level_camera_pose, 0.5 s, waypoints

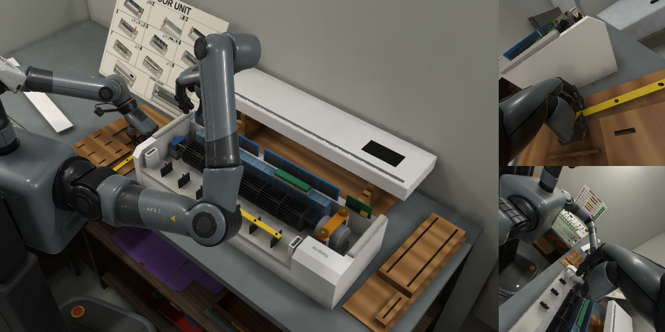R -130 770 992, -6 100 5, -87 -7 49, 15, tips 16 31 123, 25 63 125, 6 62 124, -13 40 67. L -338 1155 1277, -3 99 -10, -90 2 44, 2, tips 17 -32 107, 25 -56 109, 6 -44 68, -13 -40 60. Base. Camera 1165, 0 69 72, 100 0 0
R468692498494600505413493549015t500500500i500500500m500500500r500500500 L416789569497599490410502544002t500500500i500500500m500500500r500500500 B500500500

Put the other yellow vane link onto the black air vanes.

Rt500499500m500501500 L421789577497599490410502544000t501496499i500504498m500499496r500499497
